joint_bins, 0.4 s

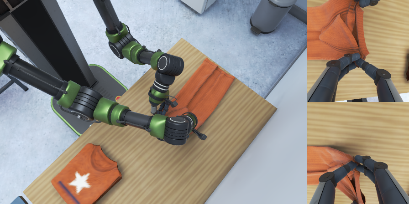R joints -21 49 60 36 -91 109, 698 85 120, 11 0 -99, 11 -99 1, 0, tips 0 -11 144, 12 1 147, -12 2 145. L joints -4 15 114 49 -104 110, 561 90 120, 25 -15 -96, -5 -99 14, 0, tips 0 3 145, 12 -3 147, -12 -8 146. Torso joints 529. Base. Camera 748 -174 1102, -23 26 -94, 74 67 1

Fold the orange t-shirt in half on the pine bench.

118 130 143 118 135 151 0 128 128 128 128 128 128 128 128 128 147 127 144 149 126 133 0 128 128 128 128 128 128 128 128 128 128 128 128 128
